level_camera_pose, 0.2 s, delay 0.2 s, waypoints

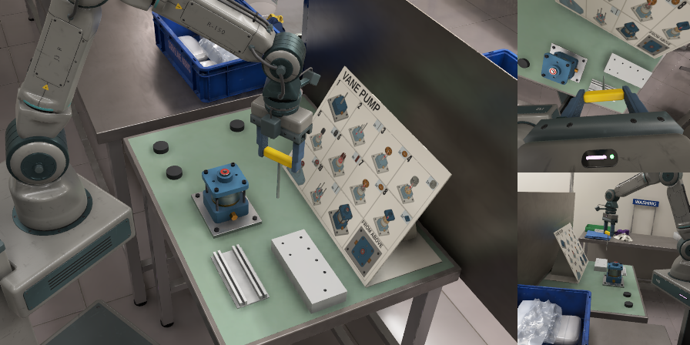R 51 793 975, 0 100 0, 81 0 -59, 69. Base. Camera 1047, 1 65 76, 100 -1 0
R513698494500600500581500441069 B500500500

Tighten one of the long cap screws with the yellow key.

R498698516500600501597500524059
